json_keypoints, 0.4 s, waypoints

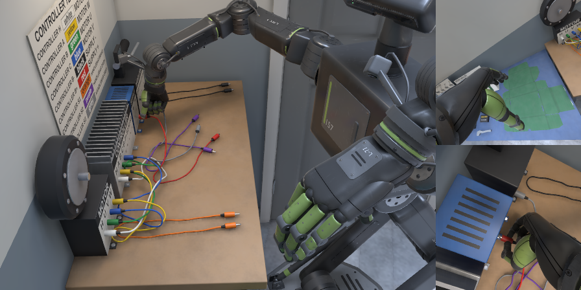R 507 -456 904, 40 42 -81, -26 -80 -54, 1, tips 18 35 106, 19 57 108, 6 45 63, -10 42 56, -22 41 51. L 330 333 1232, 0 0 -100, -100 0 0, 96, tips 15 12 123, 21 -106 124, 4 -106 125, -13 -107 122, -28 -104 102. Base. Camera 540 620 1634, -19 -76 -63, -96 26 -2
{"right": {"points": [458.3, -506.3, 1001.3, 509.2, -447.5, 909.3, 503.8, -464.0, 898.1], "thumb": [18.1, 35.5, 106.0], "index": [18.6, 57.4, 107.8], "middle": [6.4, 44.9, 62.5], "ring": [-10.1, 42.0, 56.3], "little": [-21.6, 41.4, 51.2]}, "left": {"points": [329.7, 333.2, 1352.0, 271.6, 332.9, 1232.0, 387.6, 333.0, 1232.0], "thumb": [15.0, 12.0, 123.1], "index": [21.1, -105.7, 124.2], "middle": [4.0, -106.2, 125.3], "ring": [-12.6, -106.9, 121.5], "little": [-28.2, -104.4, 102.2]}, "base": [0.0, 0.0, 0.000]}

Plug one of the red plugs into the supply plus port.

{"right": {"points": [462.9, -507.7, 1003.4, 513.6, -449.9, 910.7, 508.2, -465.9, 899.9], "thumb": [20.0, 55.3, 93.3], "index": [22.5, 38.2, 95.2], "middle": [6.5, 44.9, 62.5], "ring": [-10.5, 41.5, 56.7], "little": [-21.1, 41.0, 51.4]}, "left": {"points": [328.9, 333.3, 1352.4, 270.9, 332.8, 1232.4, 386.9, 332.9, 1232.4], "thumb": [15.0, 11.9, 123.1]}, "base": [0.1, 0.0, 0.000]}
